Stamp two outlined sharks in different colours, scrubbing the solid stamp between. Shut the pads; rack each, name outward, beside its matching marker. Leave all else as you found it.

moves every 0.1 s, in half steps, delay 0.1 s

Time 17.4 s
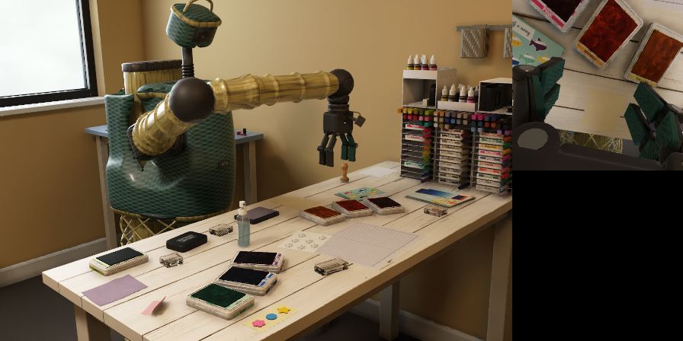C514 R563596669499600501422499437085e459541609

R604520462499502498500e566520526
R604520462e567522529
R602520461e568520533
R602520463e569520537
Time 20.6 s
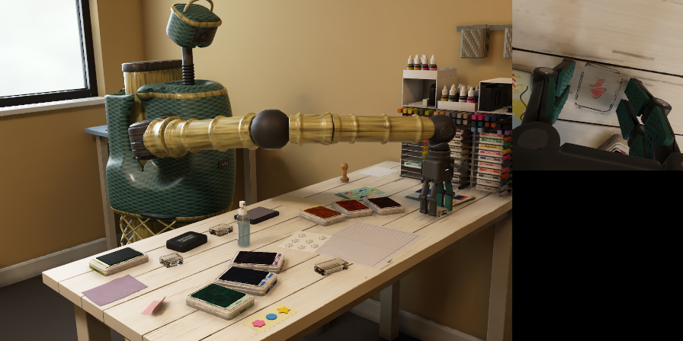C514 R626627646500600500420500440064e506565638

hold
R500498500
hold
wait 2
R500470502
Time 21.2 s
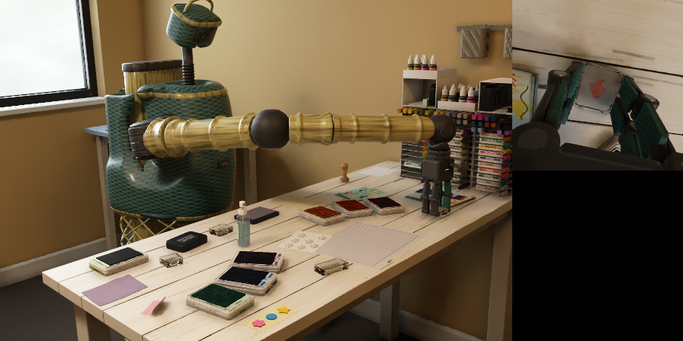C514 R626627646500600500420500440045e506565638

R493442502500498500500e492474498
R474440512500488500500e472472479
R453464524500476500500
R437484532500468500500
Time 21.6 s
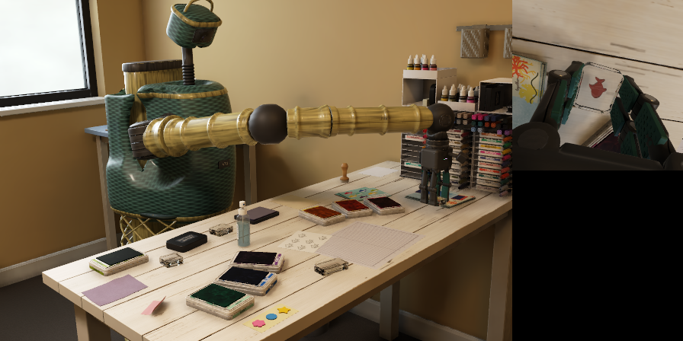C514 R622617647500600500424500435045e501559634

R425492537502464500500e443482447
R421494538501462502500e442492449
R423496537501462502500e445496454
R425496539501462502500e450492461
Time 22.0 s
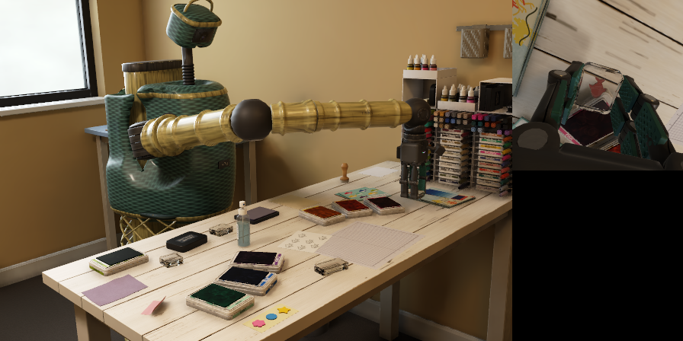C514 R609616654501600499441500420045e492557625

R427496538501464502500e453492466
R441496529501472502500e465494475
R460498519501480502500e474500481
R479500509e488502491
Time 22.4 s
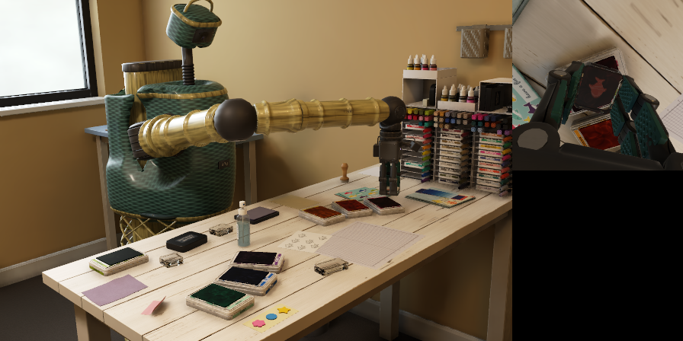C514 R594615661501600499462500407045e482555617

Re497500497
R500500502
hold
hold
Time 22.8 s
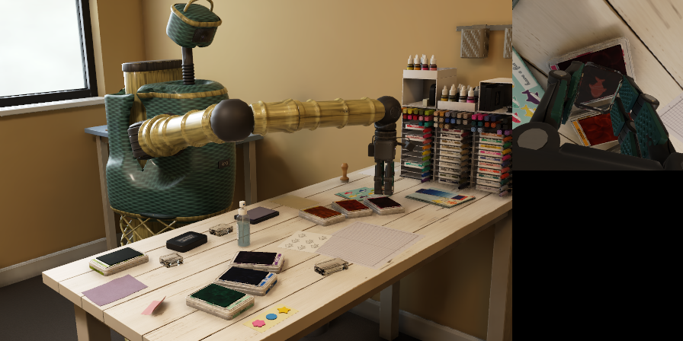C514 R592615662500600500466500406045e480555616

hold
R503512503
R505526503
R503528503
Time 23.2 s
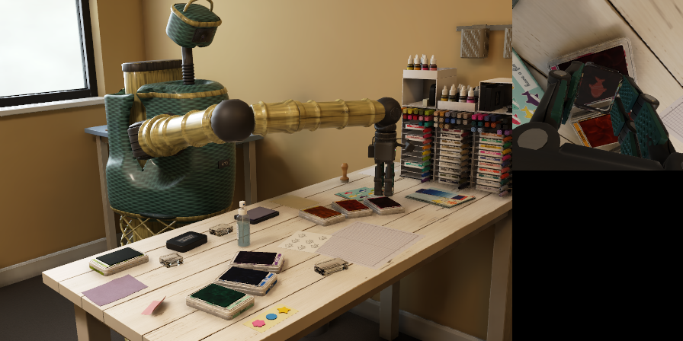C514 R592618663500600500466500406045e481556617

R502520500
R500516500
R500514500e497516495
R500508502e500510498
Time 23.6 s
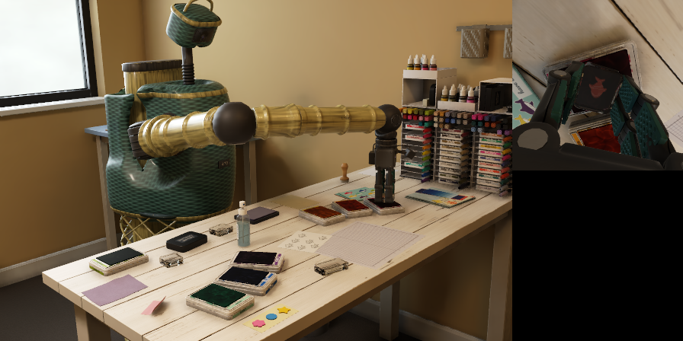C514 R592622663500600500466500406045e481558616

hold
R500504502
hold
R498500500
R493476496
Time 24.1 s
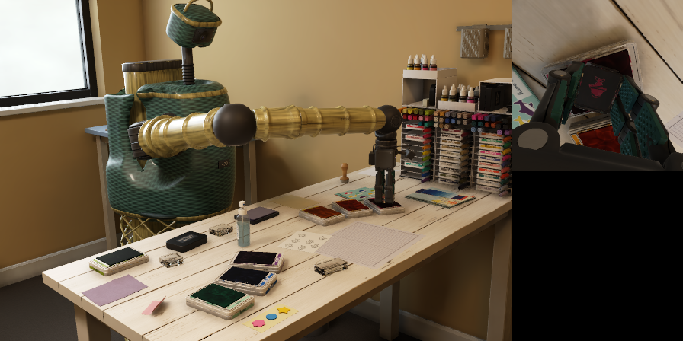C514 R592622663500600500466500406045e482558616

R486452488500496500500e481478493
R470456478500482500500e467486482
R455482466500468500500e454498470
R443498455502462500500e442508461
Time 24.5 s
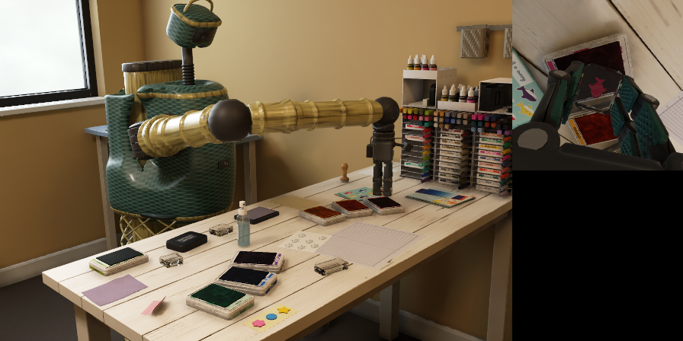C514 R588615660501600499475500403045e475555612

R438498452502462500500e436512460
R436498451500462500500e435506463
R438500452500462502500e434510465
R438500452500462502500e434510467
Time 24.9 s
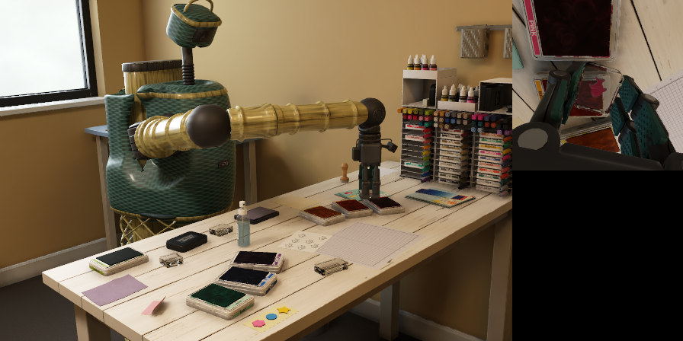C514 R576615650501600500500500400045e464557606

R436500449500462502500e431510469
R436498449500462500500e430506473
R436498451502462500500e430510475
R436498451501462502500e430512477
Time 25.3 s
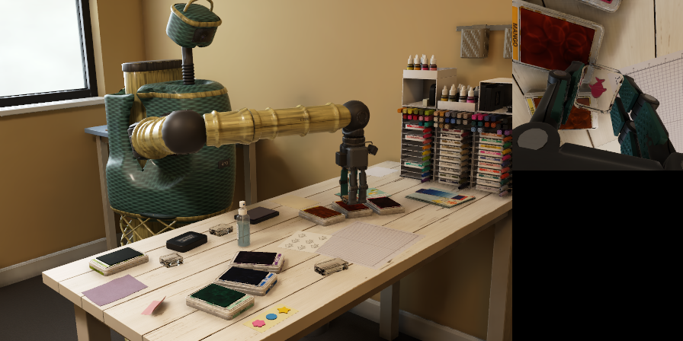C514 R561615638501600500532500405045e445559598

R436500451500462502500e431512479
R438500450500462500500e431512481
R438498452500462500500e428512482
R436498451500462500500e429508487
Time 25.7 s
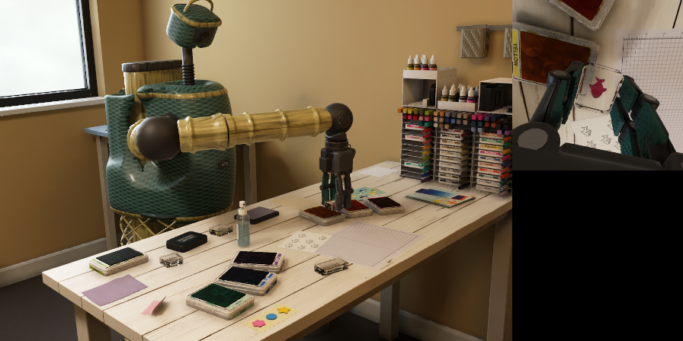C514 R549615628500600500554500416045e433561594

R436500451500462502500e429508489
R436498449500464502500e428512491
R438498452500464500500e434516492
R444500458500464500500
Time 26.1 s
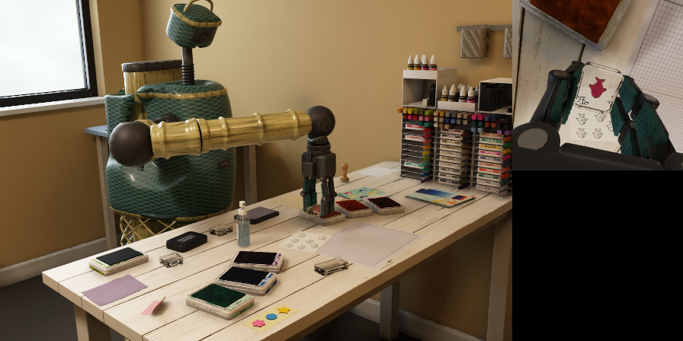C514 R533615616500600500578500437045e414565591

R453506464500468500500
R469522476500480502500
R484534488
R495526497
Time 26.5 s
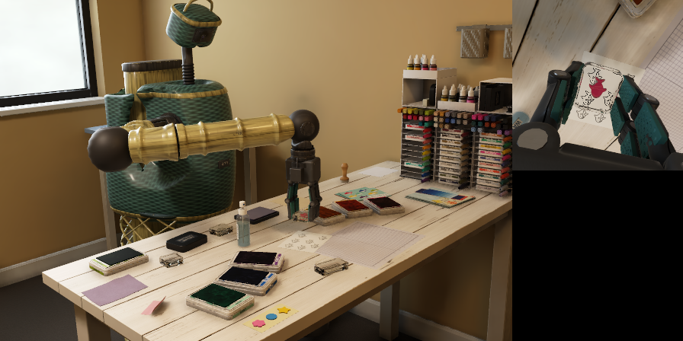C514 R525617610500600500588500453045e406566590

hold
hold
hold
R501514504
